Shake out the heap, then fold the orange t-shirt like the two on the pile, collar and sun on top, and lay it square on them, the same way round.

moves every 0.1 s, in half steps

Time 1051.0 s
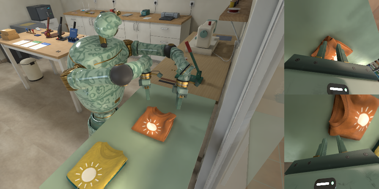C536 R504652445507596471499471404031e476580396 L545652423488597479500479402031e545601507

R490484496499468503500e488484486 L501484493514468503500
R488486496501468502503 L499486492514468503503
R489486494501468502500 L501486491512468504500
R491486493499468503500 L501486493512468504500
R490486496500468504500 L497488493514468503500
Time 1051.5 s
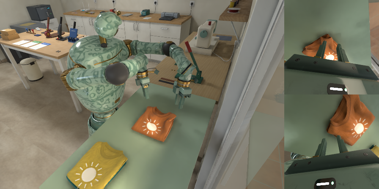C536 R502648443513596474529471409034e473576391 L546648421490599488530492405034e541594500

R489488494500468504503 L496488491513468501504
R488490492501468502500 L495488489512468502500
R490490491501468502500 L496490491512470504500
R491490493499468503500 L496492491512470504500
R491492493500470504504 L494494490514468503503
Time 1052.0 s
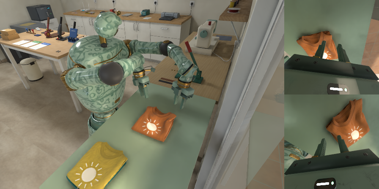C536 R499645441518596479556473421037e468573387 L545646418490599497557503418038e536590491

R490494491500470504500 L494492490514468503500
R490494491501468502500 L493492488514468503500
R490494491501468502500 L491494489512468504500e474510463
R490496491501468502503 L491496489512468504503e472518464
R491498489499468503500 L491498489512468504500e468518459
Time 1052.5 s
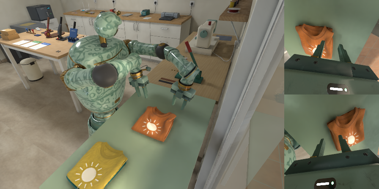C536 R496644439520597486577475442044e463572381 L544644415486599506579514440044e528592481

R492498490499476503500 L490500491512476502500e471514466
R497498497501488502500 L494500496
hold
hold
R498500501
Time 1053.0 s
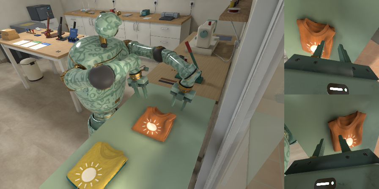C536 R496644437520597488584476451044e461572378 L543644414485598509585518450044e524593476

hold
R499500503 L502500504500498500500 B500498500
R503498507 L503500507 B500497500
R504498509 L504498509500500500500 B500495500
R505498511 L506498510 B500494500
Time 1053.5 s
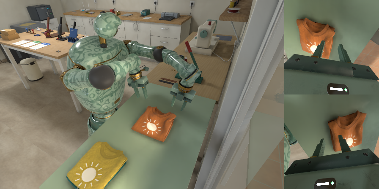C536 R496644437520597488584476451044e461572378 L543644414485598509585518450044e525593477

R505500513 L507498512 B500492500
R509500516 L507498517 B500491500
R510498520 L510498520 B500490500
R511498521 L511498521 B500489500
R512500523 L512498523 B500487500
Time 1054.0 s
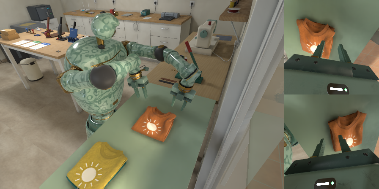C536 R496644438520597488584476451044e463572378 L543644414485598509585518450044e527593478

R512500523 L513498523 B500486500
R512500525 L514498524 B500486499
R514498529 L513498527 B500485499
R515498531 L514498529 B500484500
R514498529 L516498528 B500484500
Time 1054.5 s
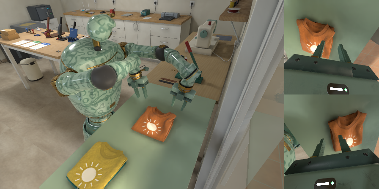C536 R496644438520597488584476450044e463573378 L543644414485598509585518450044e529592478

R516500528 L516498528 B500484500
R516500530 L516500530 B500483500
R514500529 L516500530 B500483500
R513498527 L514498529 B500484500
R516498528 L514498529 B500484500
